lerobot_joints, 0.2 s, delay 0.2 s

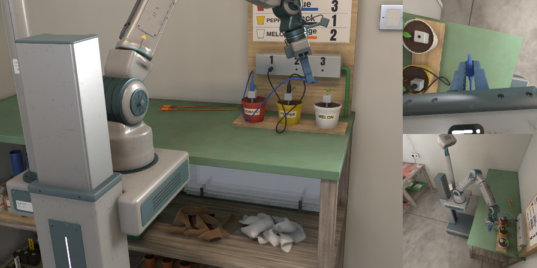R joints 9 34 -38 89 9 50 29, 504 -386 206, 1 -31 -95, -96 -26 7, 13. Torso joints 536. Base. Camera -915 -595 540, 88 35 -33, 35 -93 -4
{"j1.pos": 9.4, "j2.pos": 33.8, "j3.pos": -38.4, "j4.pos": 89.4, "j5.pos": 9.0, "j6.pos": 50.3, "j7.pos": 28.7, "grip.pos": 12, "t1.pos": 536.3, "forward.pos": 0.0, "left.pos": 0.0, "turn_left.pos": 0.0}

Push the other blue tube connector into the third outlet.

{"j1.pos": 17.7, "j2.pos": 31.5, "j3.pos": -26.8, "j4.pos": 83.4, "j5.pos": 9.8, "j6.pos": 48.5, "j7.pos": 0.2, "grip.pos": 0, "t1.pos": 536.2, "forward.pos": 0.0, "left.pos": 0.0, "turn_left.pos": 0.0}
